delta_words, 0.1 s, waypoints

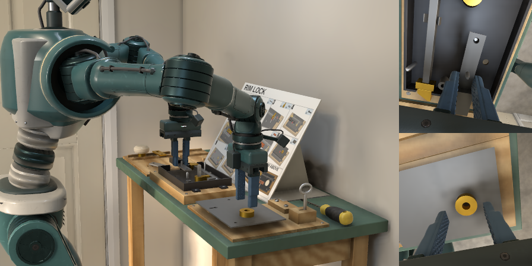R 109 418 1335, 0 100 1, 39 1 -92, 50. L -54 420 1689, -1 100 -1, -92 -1 -39, 19. Base. Camera 477, 0 20 98, 100 0 0

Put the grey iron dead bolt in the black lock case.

R right 0 tipnear 1 L left 1 down 10 close 10 B500500500
